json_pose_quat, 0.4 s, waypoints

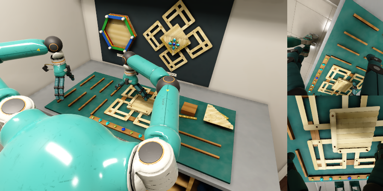R 579 62 890, 2 0 -100, -8 -100 0, 126, tips 0 -102 126, 12 102 129, -12 101 129. L 392 338 983, 1 0 -100, 94 33 1, 126, tips 0 88 138, 12 -86 139, -12 -87 139. Base. Camera -162 -289 1507, 75 28 -60, 36 -93 2
{"right": {"position": [0.579, 0.062, 0.890], "rotation": [0.002, 0.999, -0.039, 0.010], "gripper": 0.126, "thumb": [0.000, -0.102, 0.126], "index": [0.012, 0.102, 0.129], "middle": [-0.012, 0.101, 0.129]}, "left": {"position": [0.392, 0.338, 0.983], "rotation": [0.004, 0.577, 0.817, 0.005], "gripper": 0.126, "thumb": [0.000, 0.088, 0.138], "index": [0.012, -0.086, 0.139], "middle": [-0.012, -0.087, 0.139]}, "base": [0.000, 0.000, 0.000]}

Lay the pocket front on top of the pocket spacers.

{"right": {"position": [0.581, 0.043, 0.915], "rotation": [0.002, 0.999, 0.042, 0.012], "thumb": [0.000, -0.089, 0.136], "index": [0.012, 0.088, 0.138], "middle": [-0.012, 0.087, 0.138]}, "left": {"position": [0.393, 0.337, 0.983], "index": [0.012, -0.085, 0.139]}}
